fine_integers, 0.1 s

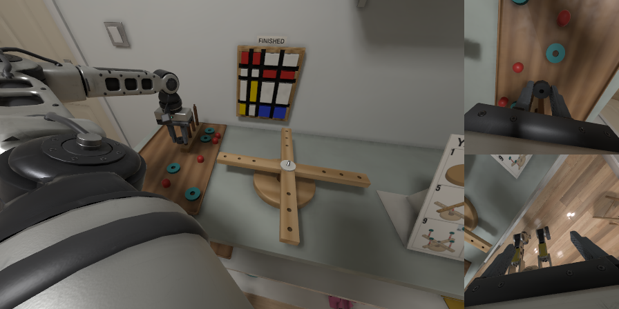R 363 -178 269, 0 0 -100, 0 -100 0, 110. L 275 575 105, 0 0 -100, -67 74 0, 33. Base. Head 49 41. Camera 95 64 472, 49 57 -66, 76 -65 0
36258,-17813,26869,-31410,0,-6,11000,27524,57453,10502,11224,-29330,-5,3267,0,0,0,8592,7213

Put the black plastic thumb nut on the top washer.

36258,-17831,26869,-31405,0,-8,11000,28991,54867,12802,12993,-28590,-4,0,-1,0,-2,8589,7212
